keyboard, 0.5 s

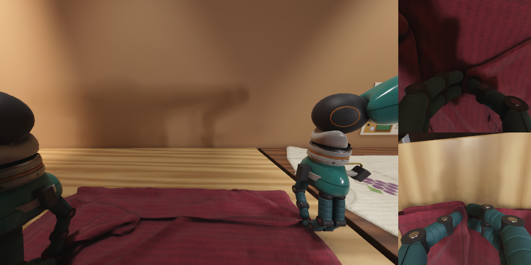R 248 259 245, 1 100 3, -1 3 -100, 6, tips 0 -12 144, 12 11 146, -12 11 146. L -259 257 170, 0 100 3, 0 -3 100, 6, tips 0 12 144, 12 -10 146, -12 -11 146. Base. Head 0 14. Camera 288, 0 24 97, 100 0 0

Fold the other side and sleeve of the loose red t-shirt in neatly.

R> a1 s7 k5 z26 thumb 0 -2 0 index 0 2 0 middle 0 2 0 L> r1 s7 k5 z27 thumb 0 2 0 index 0 -2 1 middle 0 -1 0
